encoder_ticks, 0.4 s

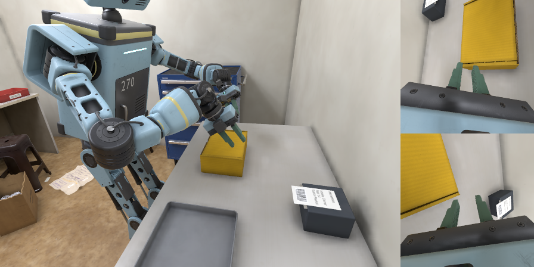R joints 70 35 -66 110 36 -80 -24, 537 -130 156, 57 12 -82, 82 -3 57, 35. L joints 61 50 -59 111 70 -49 -60, 497 139 152, 38 -61 -69, -81 14 -57, 21. Torso joints 489. Base. Camera 595 -809 518, -24 87 -44, 97 25 -5
2845,2450,1298,3300,2461,1137,1770,35,2746,2621,1376,3310,2844,1488,1363,21,489,0,0,2048

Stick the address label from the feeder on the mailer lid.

2756,2553,1301,3217,2086,1416,1853,35,2882,2459,1329,3164,2881,1212,1540,21,489,0,0,2048
